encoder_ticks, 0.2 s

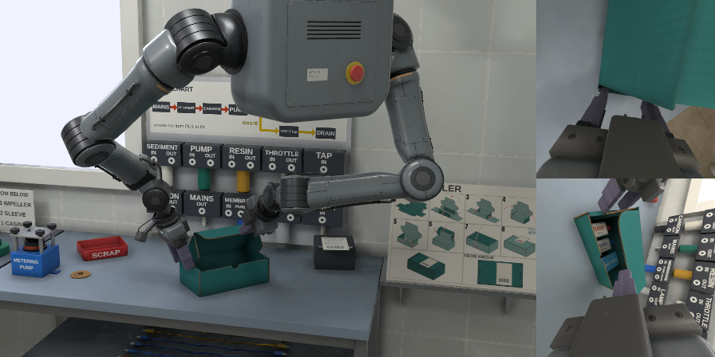R joints -27 5 -56 108 60 -21 -101, 295 -19 185, 79 0 -61, 61 0 79, 0. L joints 43 33 -80 80 -51 -16 28, 418 107 82, 0 -35 -94, -100 2 -1, 60. Torso joints 691. Base. Camera -1215 852 731, 83 -51 -23, -53 -85 1
1742,2106,1408,3278,2726,1811,902,0,2536,2423,1135,2953,1472,1864,2370,60,691,0,0,2048

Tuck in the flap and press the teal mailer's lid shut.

1792,2047,1463,3324,2758,1650,781,0,2534,2416,1131,2944,1471,1859,2370,60,691,0,0,2048
